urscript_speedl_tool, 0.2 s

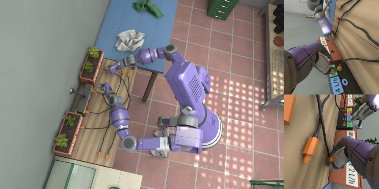R -69 1527 829, -64 64 42, -58 -5 -82, 15, tips 14 25 125, 15 68 125, 6 43 74, -10 40 66. L -111 1446 610, -75 64 13, -17 0 -99, 16, tips 15 -25 124, 15 -68 125, 6 -44 74, -10 -41 66. Base. Camera 1541, 12 92 38, 99 -13 0

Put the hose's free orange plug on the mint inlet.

speedl(in_tool([0.000, 0.000, 0.000, 0.00, 0.00, 0.00]), a=5) # right
rq_move(236) # right
set_thumb([0.002, 0.015, 0.000]) # right
set_index([0.000, -0.012, 0.000]) # right
set_middle([0.000, 0.000, 0.000]) # right
set_ring([0.000, 0.000, 0.000]) # right
speedl(in_tool([0.000, 0.000, 0.000, 0.00, 0.00, 0.00]), a=5) # left
rq_move(212) # left
set_thumb([0.000, 0.000, 0.000]) # left
set_index([0.000, 0.000, 0.000]) # left
set_middle([0.000, 0.000, 0.000]) # left
set_ring([0.000, 0.000, 0.000]) # left
set_base([0.000, 0.000, 0.00])
